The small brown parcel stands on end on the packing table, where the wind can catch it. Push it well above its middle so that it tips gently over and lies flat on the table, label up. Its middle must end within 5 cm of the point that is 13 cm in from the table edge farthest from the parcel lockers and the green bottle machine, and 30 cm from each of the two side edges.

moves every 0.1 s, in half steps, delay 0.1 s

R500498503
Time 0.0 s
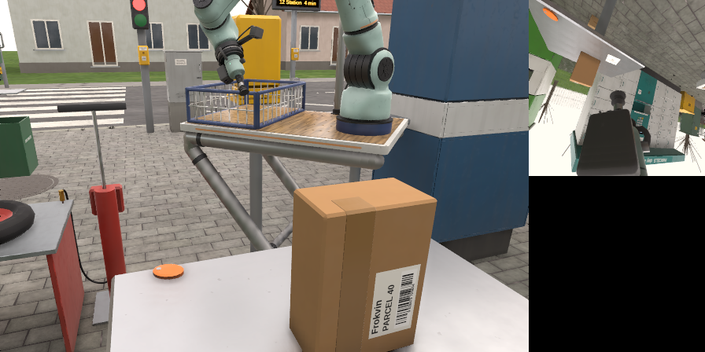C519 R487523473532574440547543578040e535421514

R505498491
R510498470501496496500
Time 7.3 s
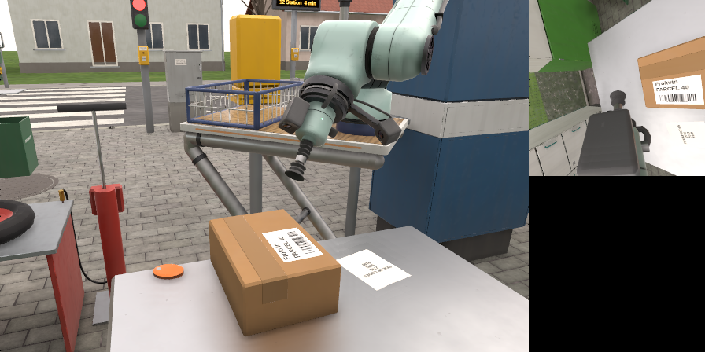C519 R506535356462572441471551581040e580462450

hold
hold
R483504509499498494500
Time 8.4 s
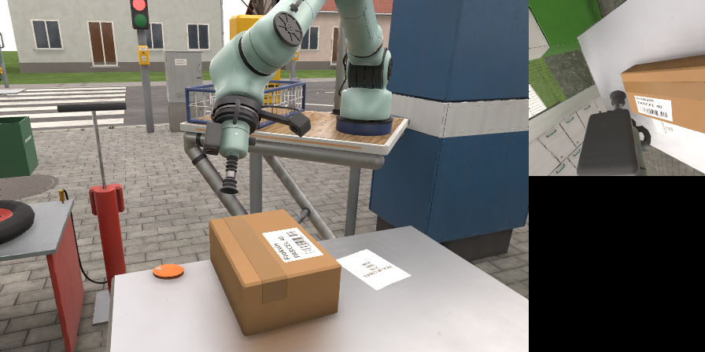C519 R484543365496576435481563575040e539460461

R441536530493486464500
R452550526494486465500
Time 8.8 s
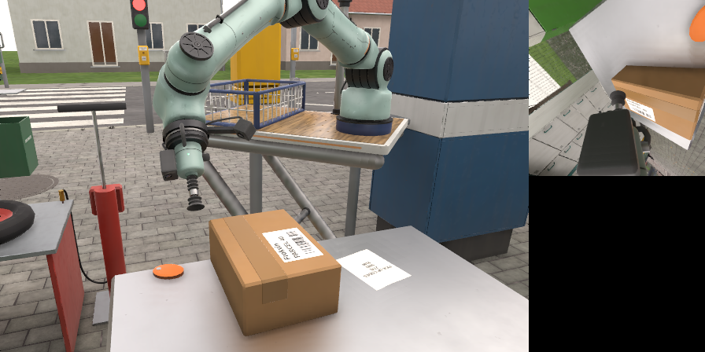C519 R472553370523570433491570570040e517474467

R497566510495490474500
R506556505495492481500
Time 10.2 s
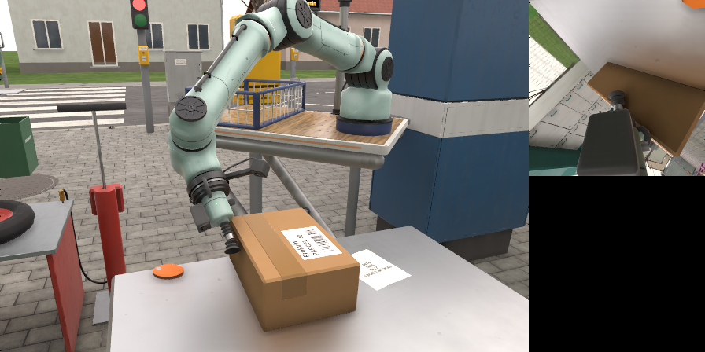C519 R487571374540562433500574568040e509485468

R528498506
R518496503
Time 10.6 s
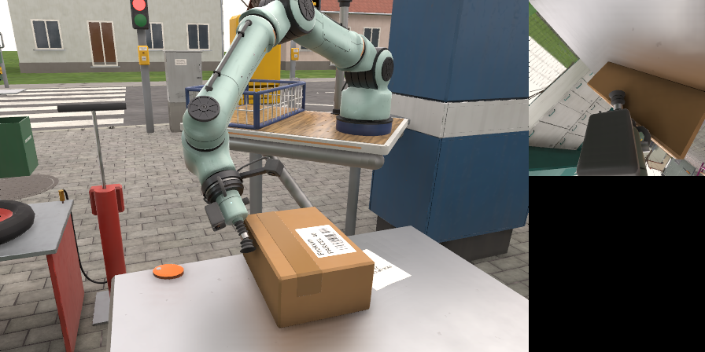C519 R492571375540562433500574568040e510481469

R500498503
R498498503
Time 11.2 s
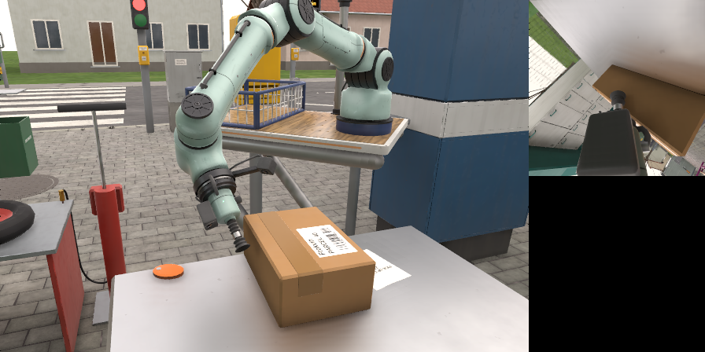C519 R488569373541562433500574568040e510483468

R469434491
R481426495
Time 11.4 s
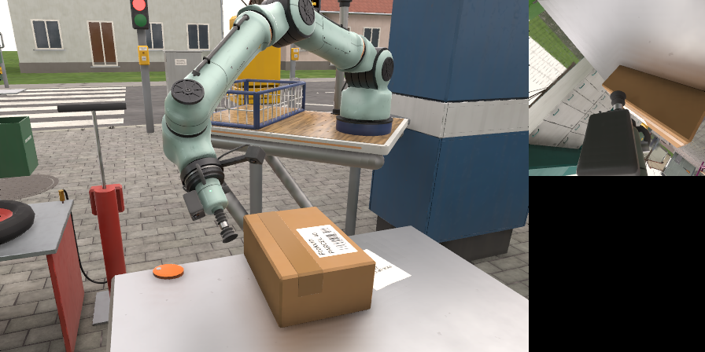C519 R484563372541562433500574568040e510483468

R487422497
R488422499
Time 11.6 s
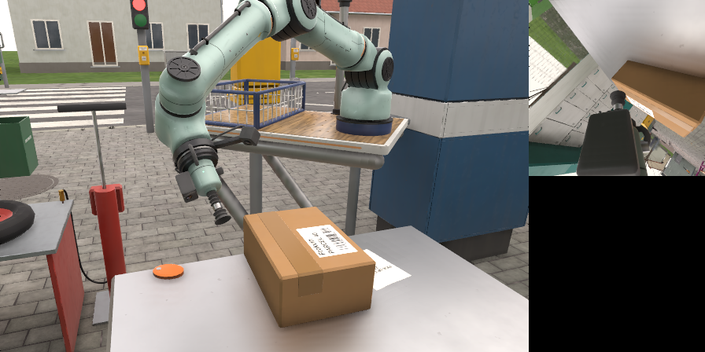C519 R482555371540562433500574568040e511480469

R490424500
R491428498
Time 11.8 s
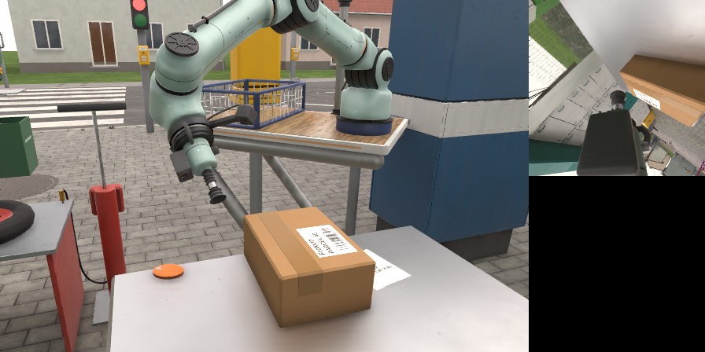C519 R481549371540562433500574568040e512476469

R493444499
R496460499
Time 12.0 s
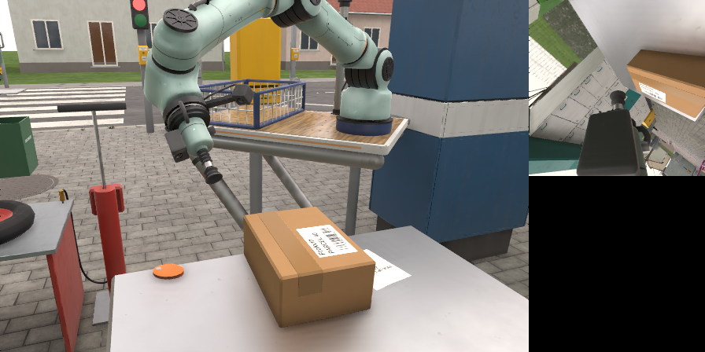C519 R480541371540562433500574568040e514473470

R497480500
R500492503
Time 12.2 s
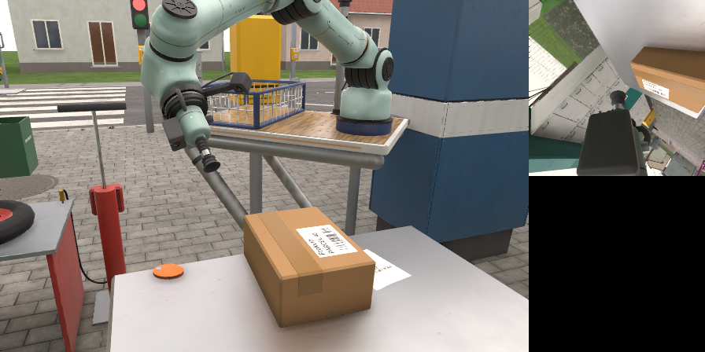C519 R479536370540562433500574568040e514471470

hold
hold
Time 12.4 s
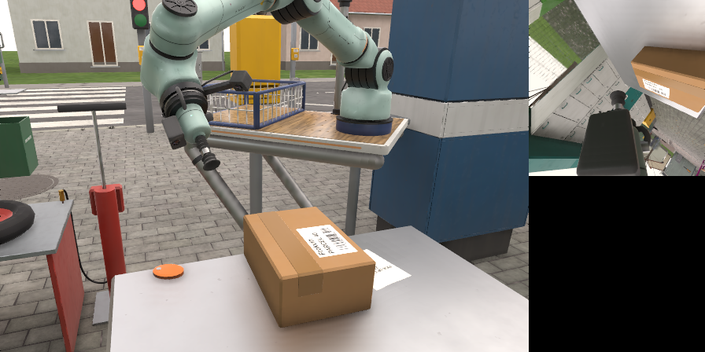C519 R479536370540562433500574568040e514471470

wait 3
R502498501
hold
hold
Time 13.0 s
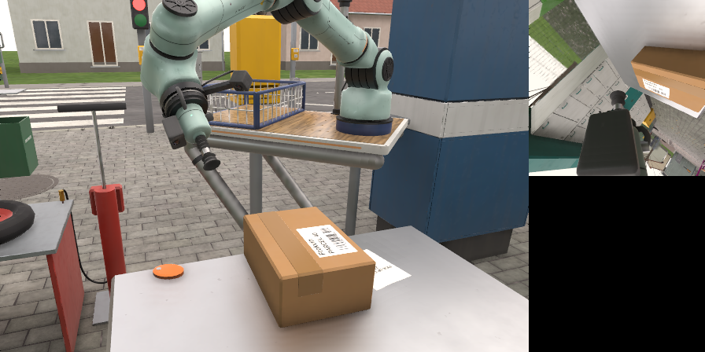C519 R480536370540562433500574568040e514471470

hold
hold
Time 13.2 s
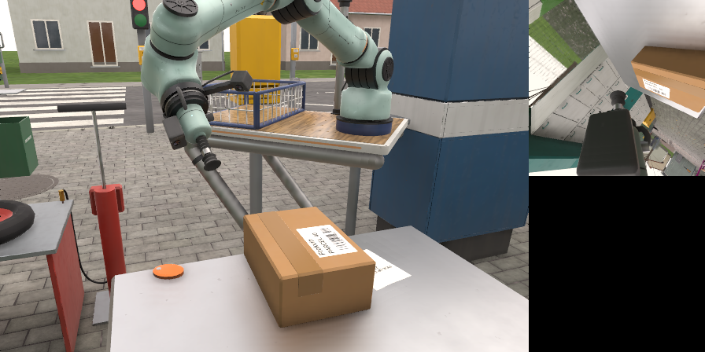C519 R480536370540562433500574568040e514471470

hold
hold
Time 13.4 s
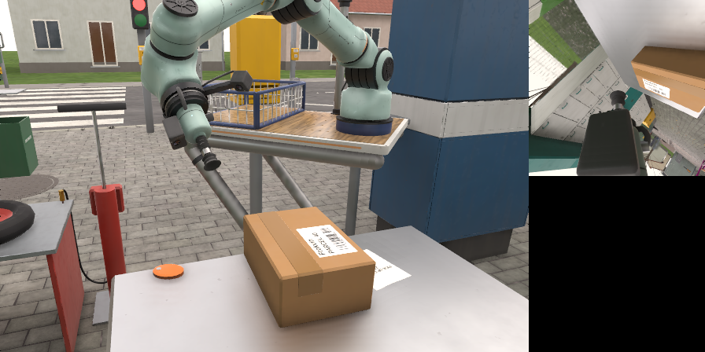C519 R480536370540562433500574568040e514471470

hold
hold
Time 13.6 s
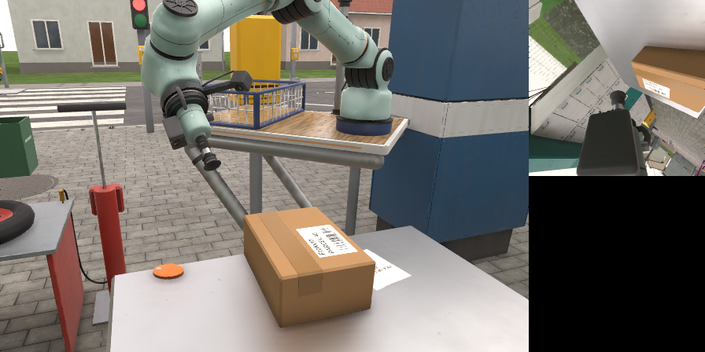C519 R480536370540562433500574568040e514471470

hold
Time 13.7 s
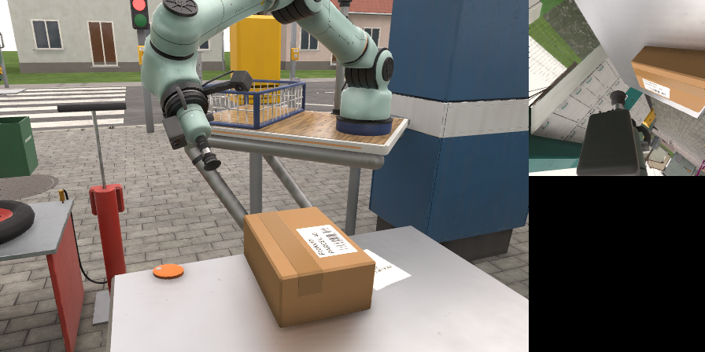C519 R480536370540562433500574568040e514471470

hold
hold
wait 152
done
